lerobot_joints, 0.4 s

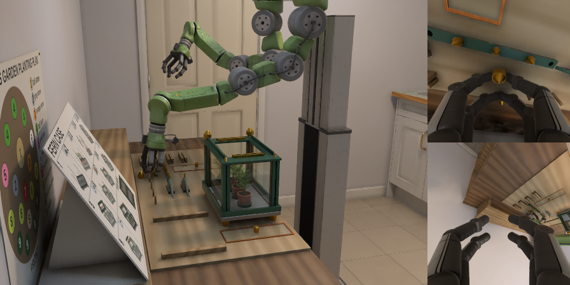R joints 41 -15 83 61 163 149 -29, 499 -351 327, 49 41 -77, -64 77 0, 32, tips 18 -24 146, 18 25 147, -18 24 147, -18 -24 147. L joints -5 24 38 21 21 -84 -49, 663 160 28, 20 4 -98, -19 98 0, 17, tips 18 16 145, 18 -17 145, -18 -4 141, -18 6 141. Torso joints 847. Base. Camera 787 1635 550, -23 -93 -27, -97 24 -1
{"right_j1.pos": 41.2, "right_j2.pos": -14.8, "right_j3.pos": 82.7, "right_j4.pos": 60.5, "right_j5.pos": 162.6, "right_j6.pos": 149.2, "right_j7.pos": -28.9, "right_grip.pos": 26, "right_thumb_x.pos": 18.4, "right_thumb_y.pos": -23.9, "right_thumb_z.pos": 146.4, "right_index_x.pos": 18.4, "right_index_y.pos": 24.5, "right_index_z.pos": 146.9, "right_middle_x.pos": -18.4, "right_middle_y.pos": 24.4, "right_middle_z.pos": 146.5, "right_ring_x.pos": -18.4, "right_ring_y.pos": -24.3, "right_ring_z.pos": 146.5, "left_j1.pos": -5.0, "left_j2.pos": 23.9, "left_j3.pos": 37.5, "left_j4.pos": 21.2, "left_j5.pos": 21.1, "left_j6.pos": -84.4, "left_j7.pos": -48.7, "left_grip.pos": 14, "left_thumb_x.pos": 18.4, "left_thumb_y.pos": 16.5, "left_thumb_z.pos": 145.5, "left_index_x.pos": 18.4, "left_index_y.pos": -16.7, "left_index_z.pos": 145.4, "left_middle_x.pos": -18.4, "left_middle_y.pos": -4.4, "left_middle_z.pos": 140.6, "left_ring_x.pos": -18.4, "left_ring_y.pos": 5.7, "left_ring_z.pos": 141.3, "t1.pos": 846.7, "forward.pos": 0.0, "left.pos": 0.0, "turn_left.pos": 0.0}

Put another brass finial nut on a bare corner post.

{"right_j1.pos": 41.2, "right_j2.pos": -15.0, "right_j3.pos": 82.8, "right_j4.pos": 60.6, "right_j5.pos": 162.5, "right_j6.pos": 149.3, "right_j7.pos": -29.0, "right_grip.pos": 26, "right_thumb_x.pos": 18.4, "right_thumb_y.pos": -23.9, "right_thumb_z.pos": 146.4, "right_index_x.pos": 18.4, "right_index_y.pos": 24.6, "right_index_z.pos": 147.0, "right_middle_x.pos": -18.4, "right_middle_y.pos": 24.3, "right_middle_z.pos": 146.6, "right_ring_x.pos": -18.4, "right_ring_y.pos": -25.3, "right_ring_z.pos": 146.9, "left_j1.pos": -1.9, "left_j2.pos": 16.1, "left_j3.pos": 49.7, "left_j4.pos": 24.7, "left_j5.pos": 26.0, "left_j6.pos": -94.2, "left_j7.pos": -50.5, "left_grip.pos": 2, "left_thumb_x.pos": 18.5, "left_thumb_y.pos": -2.1, "left_thumb_z.pos": 137.2, "left_index_x.pos": 18.4, "left_index_y.pos": 10.3, "left_index_z.pos": 133.4, "left_middle_x.pos": -18.4, "left_middle_y.pos": 9.1, "left_middle_z.pos": 134.6, "left_ring_x.pos": -18.4, "left_ring_y.pos": -9.3, "left_ring_z.pos": 134.2, "t1.pos": 846.7, "forward.pos": 0.1, "left.pos": -0.1, "turn_left.pos": 0.0}
